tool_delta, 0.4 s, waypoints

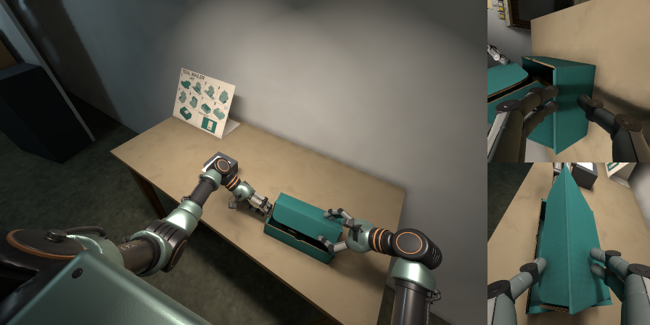R 263 607 311, -48 67 56, 45 -35 82, 57, tips 0 -38 146, 12 36 147, -12 36 147. L 77 679 409, 72 58 -39, -50 82 29, 25, tips 0 20 146, 12 -22 148, -12 -22 148. Base. Camera 751, 0 71 70, 100 0 0

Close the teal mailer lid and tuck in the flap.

R491493507495500495496t500503500i500500500m500498499 L502511509496500498484t500500500i500523493m500522492 B500500500
